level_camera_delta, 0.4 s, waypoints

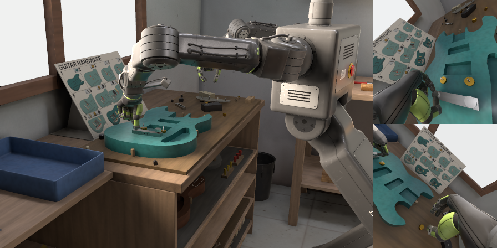R 97 310 1633, 0 100 -1, -96 0 29, 27, tips 15 26 124, 24 68 125, 6 68 125, -10 40 66, -21 39 60. L -166 424 1334, 0 100 -1, 27 0 -96, 6, tips 18 -32 106, 18 -61 108, 6 -45 63, -10 -42 56, -22 -42 51. Base. Camera 496, 0 29 96, 100 -1 0

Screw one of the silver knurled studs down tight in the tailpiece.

R501500500500502500501t499500500i500500500m500500500r500500499l500500500 L501501502500561499494t501492496i502509495m500500500r500500500l500500500 B500500500
